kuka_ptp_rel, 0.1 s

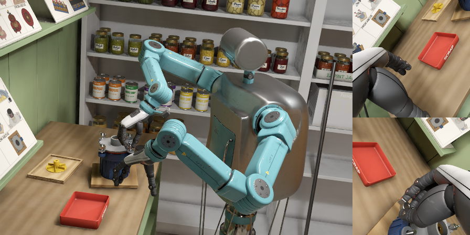R joints 117 29 -110 123 62 -75 100, 457 -84 1052, 0 0 -100, 100 0 0, 7, tips 15 36 124, 25 59 125, 6 57 124. L joints 60 48 -26 95 77 -90 -15, 529 291 1090, 0 0 -100, -71 71 0, 96, tips 15 12 123, 21 -106 124, 4 -106 125. Torso joints 336. Base. Camera 861 1459 1760, -33 -88 -35, -94 31 9

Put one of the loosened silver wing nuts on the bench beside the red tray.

R: PTP_REL {A1 -2.58, A2 -3.40, A3 -0.51, A4 -3.03, A5 -1.51, A6 -0.75, A7 2.51}
R: GRIP(0.0)
L: PTP_REL {A1 -0.02, A2 0.03, A3 0.03, A4 0.07, A5 0.02, A6 -0.01, A7 0.03}
